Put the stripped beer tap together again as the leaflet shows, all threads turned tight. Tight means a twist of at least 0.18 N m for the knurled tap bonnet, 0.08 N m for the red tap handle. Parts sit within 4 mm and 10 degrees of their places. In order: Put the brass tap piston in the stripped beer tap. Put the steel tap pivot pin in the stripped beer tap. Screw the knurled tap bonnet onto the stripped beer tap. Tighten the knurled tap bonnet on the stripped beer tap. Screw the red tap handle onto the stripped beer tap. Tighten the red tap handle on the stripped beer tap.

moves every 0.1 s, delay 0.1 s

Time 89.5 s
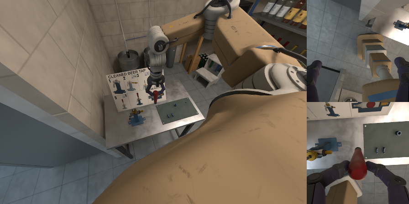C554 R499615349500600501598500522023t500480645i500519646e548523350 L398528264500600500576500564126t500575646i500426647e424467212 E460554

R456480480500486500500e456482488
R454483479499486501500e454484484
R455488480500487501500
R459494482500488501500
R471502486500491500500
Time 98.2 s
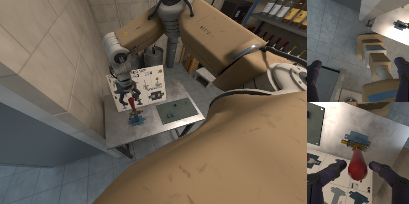C554 R467616336500600500422500438039t500472646i500528646e514518339 L398528264500600500576500564126t500575646i500426647e424468212 E460554

R501499498500448500500e498498498
R501498499500448500500
R501499499500448500500e500500500
R501499499500447500500
R501499499501448500500e499502500
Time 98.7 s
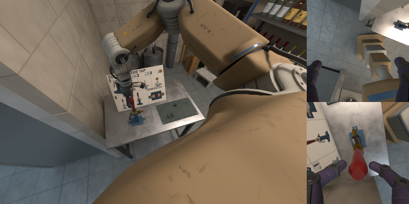C554 R467616336500600500510500400039t500472646i500528646e514515338 L398528264500600500576500564126t500575646i500426647e424468212 E460554

R501498498501447501500
R501498498500446500500e499502500
R500498499500448500500e498504500
R501499499500447500500
R502499499501448500500e498501499
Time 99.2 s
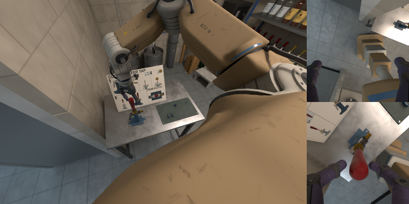C554 R467616336499600500589501454039t500472646i500528646e514515338 L398528264500600500576500564126t500575646i500426647e424468212 E460554

R501498498501447500500
R501498498500447500500e500503501
R500498499500448500500
R500499499500447500500e499502500
R501499499500446500500
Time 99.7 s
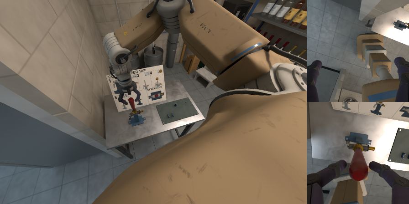C554 R467615336500600500587500549039t500472646i500528646e514515338 L398528264500600500576500564126t500575646i500426647e424468212 E460554

R501499499500447501500e499502500
R501498499501447501500
R501499499501447500500
R501498499501451500500
R501498499500469500500
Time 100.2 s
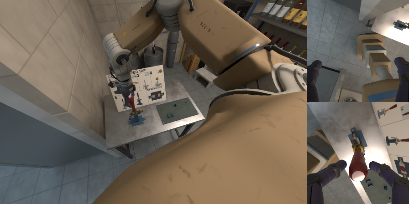C554 R467616336500600501507500600039t500472646i500528646e513513337 L398528264500600500576500564126t500575646i500426647e424468212 E460554

hold
hold
R501499499500500500500
hold
Rt500505500i500496501
hold
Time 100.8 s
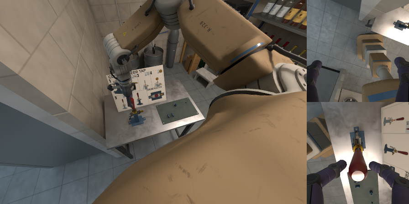C554 R467616336500600500488500599039t500472646i500528646e512512336 L398528264500600500576500564126t500575646i500426647e424468212 E460554

Rt500505500i500496500
R500498499500501500500t500505500i500494500
Rt500505500i500494500
Rt500505500i500495500
R501499499500501501500t500505498i500493497
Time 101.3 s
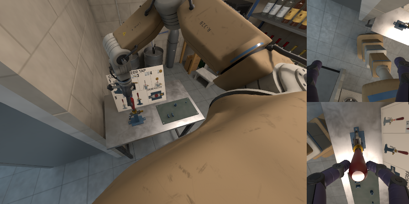C554 R467615336500600500489500599026t500479647i500522647e512512336 L398528264500600500576500564126t500575646i500426647e424468212 E460554

Rt500515494i500479491
R501499499500504500500t500523489i500466483
R501498499500523500500t500525488i500464481
R501498499500542500500t500526488i500464481
R501498499500551500500t500525488
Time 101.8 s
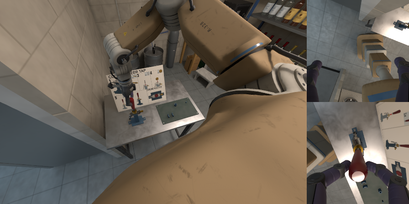C554 R467616336499600500512500599022t500481646i500520646e513513337 L398528265500600500576500564126t500575646i500426647e424468212 E460554

R501498499500554500500
R501498499500554500500
R501498498500552500500
R501498498500553500500
R501498498499553500500
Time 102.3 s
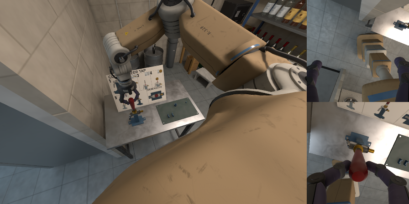C554 R467616336499600501590500543022t500481646i500520646e515519340 L398528264500600500576500564126t500575646i500426647e424467211 E460554

R501498498499553500500
R501498498500553500500
R501498497500553500500e498507500
R500498497500554500500e496502498
R500498497500554500500e498500499
